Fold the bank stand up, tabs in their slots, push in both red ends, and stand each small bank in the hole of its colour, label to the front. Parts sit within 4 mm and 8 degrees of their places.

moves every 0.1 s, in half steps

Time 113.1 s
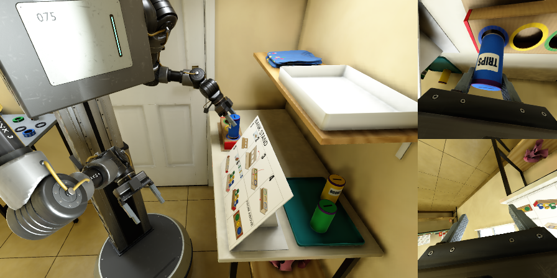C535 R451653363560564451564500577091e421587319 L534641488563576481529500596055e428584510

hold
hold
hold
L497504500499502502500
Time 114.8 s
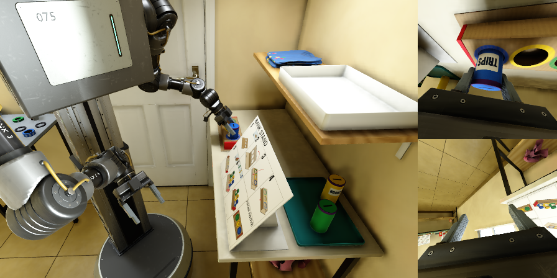C535 R451653363560564451564500577091e421587319 L534654488562576481530500595055e428589504

hold
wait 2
L500502500500500500519
hold
hold
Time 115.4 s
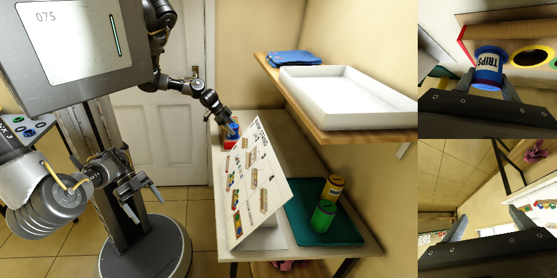C535 R451653363560564451564500577091e421587319 L533654488562576481530500595055e428589503

hold
hold
hold
L488480503
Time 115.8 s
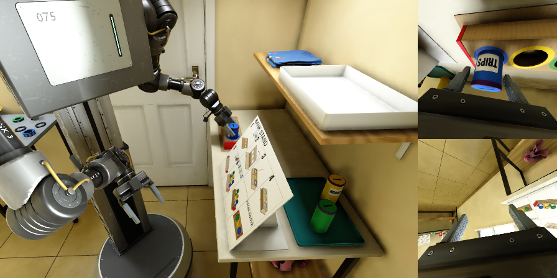C535 R451653363560564451564500577091e421587319 L533655488562576481530500595074e428589503

L467450511
L462430514500502500500
L482430507498506499500
L526440492500514497500
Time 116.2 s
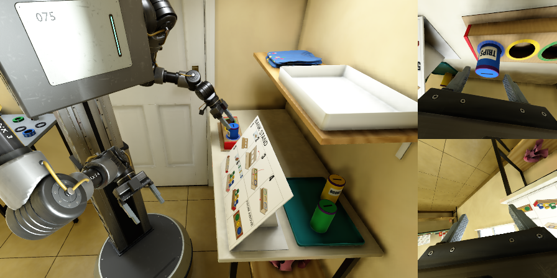C535 R451653363560564451564500577091e421587319 L528643489562576480531500595074e423583509

L573450479498524496500
L607460470498528493500
L619466466494526491500
L619470464495522486500
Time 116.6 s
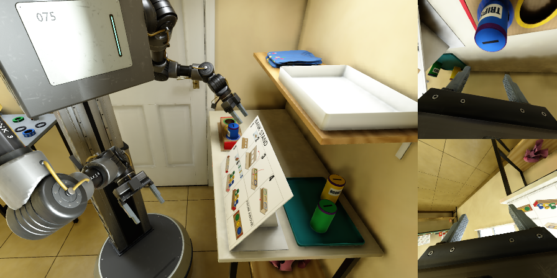C535 R451653363560564451564500577091e421587319 L546635484561573468546500589074e442581518

L617472462495520484500
L612478456493516482500
L604486450492516484500
L590494435492516487500
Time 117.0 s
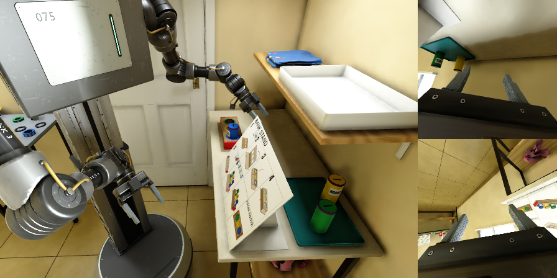C535 R451653363560564451564500577091e421587319 L565631477564565459555499583074e462584517

L580500415491520488500
L569504397491524488500
L556508387492526491500
L545510382492528494500
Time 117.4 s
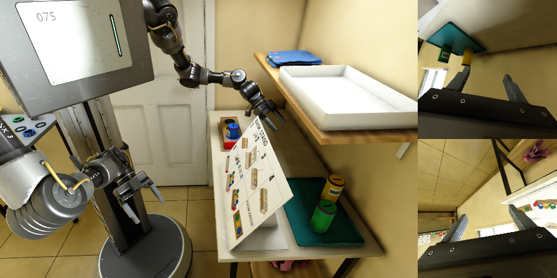C535 R451653363560564451564500577091e421587319 L580632461561558446567498575074e479588510

L539512377491530496500
L532514377492530497500e581514438
L527516376493530500500
L524516373493530500500
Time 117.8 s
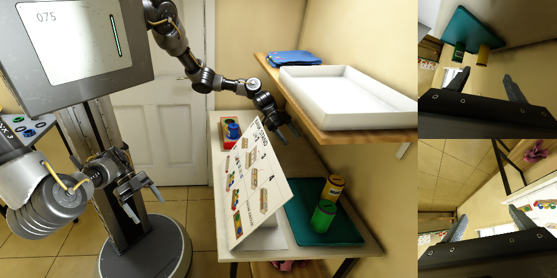C535 R451653363560564451564500577091e421587319 L588634437551553432580500560074e495590498

L521514374494528501500
L519516373496528499500
L517516376497526500500
L513516378500524503500
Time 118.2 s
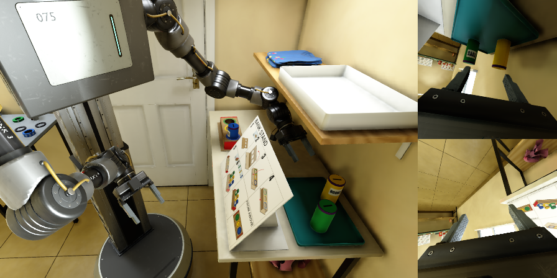C535 R451653363560564451564500577091e421587319 L593638409535549421591502542074e511589483

L510514376505522504500
L502512380512516504500
L494510386519508504500
L487514396525502506500
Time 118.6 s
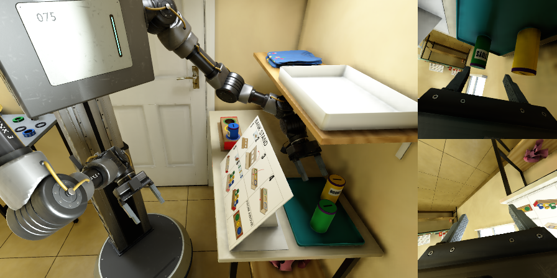C535 R451653363560564451564500577091e421587319 L594641386525555421595502531074e522586465

L488518409526496505500
L490518433522496504500
L495512464
L500504490504498501500
